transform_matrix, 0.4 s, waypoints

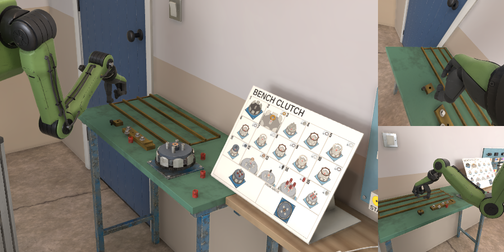R 512 -120 103, 3 1 -100, 99 12 3, 11, tips 17 28 107, 18 66 108, 6 43 74, -10 40 66. Base. Camera -1085 -1285 844, 81 43 -40, 47 -88 1
matrix: -0.120 0.992 0.034 0.512 0.993 0.119 0.007 -0.120 0.002 0.035 -0.999 0.103; gripper: 0.011; thumb: 0.017 0.028 0.107; index: 0.018 0.066 0.108; middle: 0.006 0.043 0.074; ring: -0.010 0.040 0.066
base: 0.000 0.000 0.000

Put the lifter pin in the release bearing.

matrix: -0.118 0.992 0.035 0.512 0.993 0.118 0.006 -0.121 0.002 0.036 -0.999 0.103; index: 0.017 0.065 0.108; middle: 0.006 0.043 0.075
base: -0.003 0.000 0.047
